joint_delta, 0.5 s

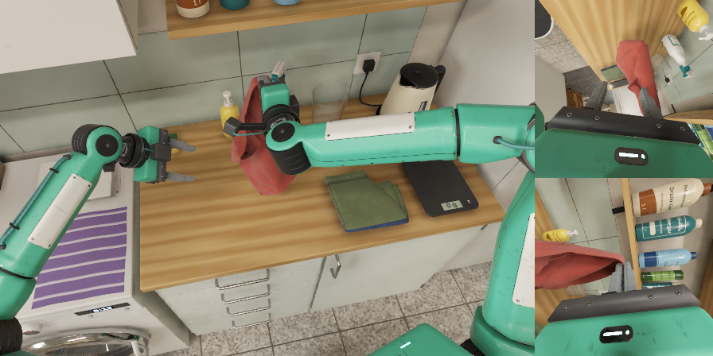R joints 145 14 -124 103 -128 64 -162, 690 -31 1352, 99 -4 -16, 16 -1 99, 3. L joints 106 48 -88 89 128 -68 105, 648 162 1204, 11 -69 -71, 88 -27 40, 60. Torso joints 628. Base. Camera 118 116 1871, 54 -14 -83, -28 -96 -2

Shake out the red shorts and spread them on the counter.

R488483501468502492491497 L528518477582367529419500
